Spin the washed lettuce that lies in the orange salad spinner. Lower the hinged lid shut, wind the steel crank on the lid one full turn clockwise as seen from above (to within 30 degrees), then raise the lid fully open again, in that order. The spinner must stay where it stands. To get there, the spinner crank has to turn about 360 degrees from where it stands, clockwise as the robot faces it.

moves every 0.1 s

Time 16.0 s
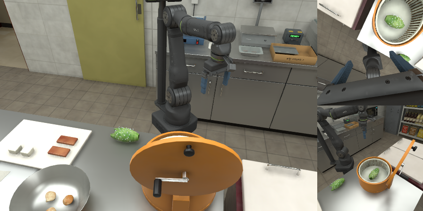C537 R558638463500600500416500446110

R500500500500500500460
R499497493498502499460
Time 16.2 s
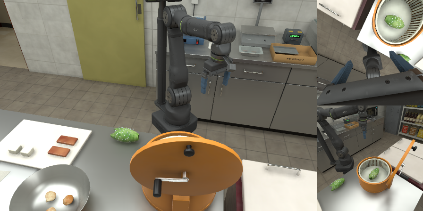C537 R557638463500600500416500446110

R496493482495505498460
R492488468492509497500
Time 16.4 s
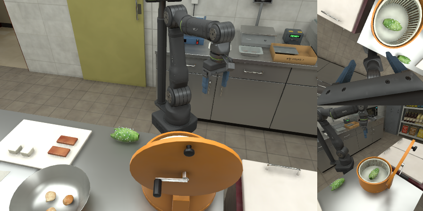C537 R556636458502600495413499451080

R487483458489512496465
R483479454487514496500
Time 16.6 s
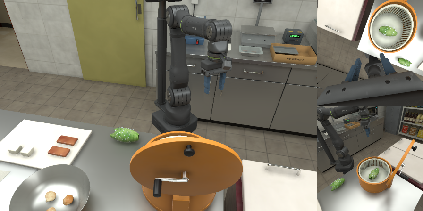C537 R553632448504599487409499460056

R479477452485515496500
R476476453485514497500
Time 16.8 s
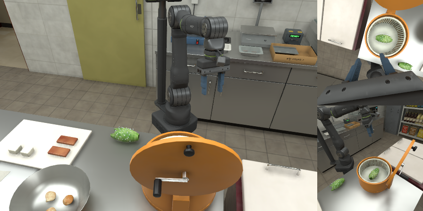C537 R549627438505597475405498470056

R472474453485514497500
R470474456486514497500
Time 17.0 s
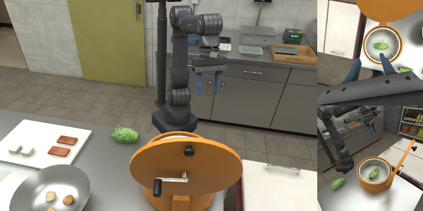C537 R543621428505594465402497480056

R467474459486514497500
R466473462486513498500
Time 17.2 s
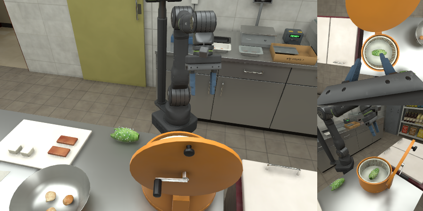C537 R536616420503590456400498491056

R465473466486513498500
R471479474489510499500
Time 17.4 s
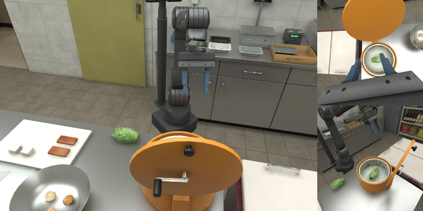C537 R528610413500585448400500500056

R480486483492507500500
R488491490495504500500
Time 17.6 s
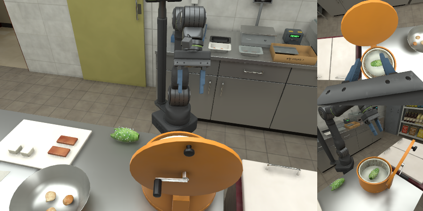C537 R525608409498583444400500504056

R493494496
R497498498499501500500
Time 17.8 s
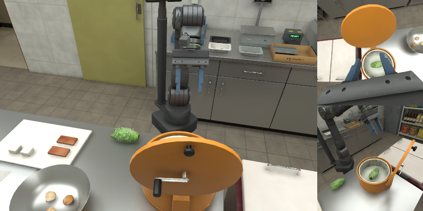C537 R524607409498582443400500505056

hold
hold
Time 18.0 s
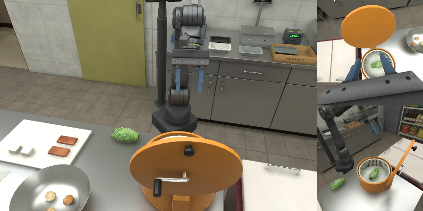C537 R524607409497582443400500505056

R499500498
R499499489
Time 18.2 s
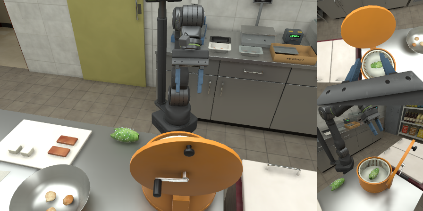C537 R524607408497582443400500505056

R498498477
R497499463
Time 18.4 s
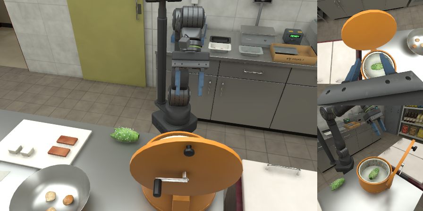C537 R523606402497582443400500505056

R496499454
R496499447501500500500
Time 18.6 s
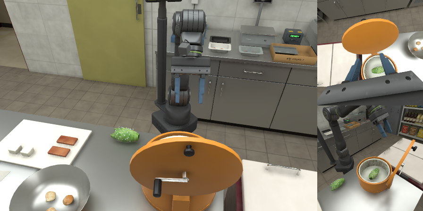C537 R522606391497582443400500505056

R495499447
R495502445501500500500
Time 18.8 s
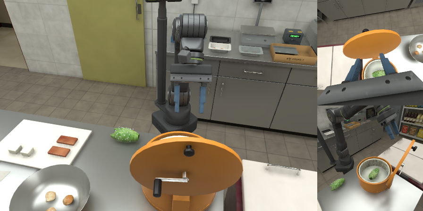C537 R521606380497583444400500505056

R496503447501500500500
R496505447501500500500
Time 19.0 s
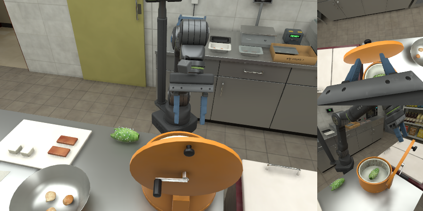C537 R521607368497584446400500505056

R496506451501500500500
R497507461501500500500
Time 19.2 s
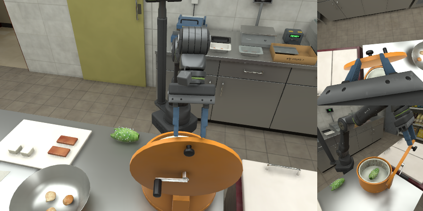C537 R520608358497584447400500505056

R498509471501500500500
R498511486
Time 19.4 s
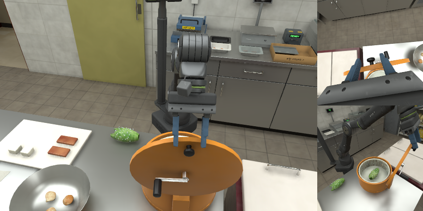C537 R520610353497585447400500505056

R499513498501500500500
R500508509503500500500
